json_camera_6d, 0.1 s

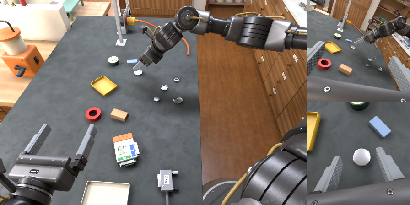R -60 -168 859, -55 31 78, 41 -71 57, 58. L -191 63 444, 16 -72 68, 97 -2 -25, 110. Camera 616, -3 -64 -77
{"right": {"position": [-0.060, -0.168, 0.859], "rotation": [-0.730, -0.632, -0.259, 0.411, -0.710, 0.572], "gripper": 0.058}, "left": {"position": [-0.191, 0.063, 0.444], "rotation": [-0.197, -0.696, -0.691, 0.967, -0.023, -0.252], "gripper": 0.110}}

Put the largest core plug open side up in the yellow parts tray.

{"right": {"position": [-0.062, -0.167, 0.861], "rotation": [-0.731, -0.631, -0.259, 0.411, -0.710, 0.572], "gripper": 0.058}, "left": {"position": [-0.192, 0.064, 0.444], "rotation": [-0.197, -0.695, -0.691, 0.967, -0.024, -0.252], "gripper": 0.110}}
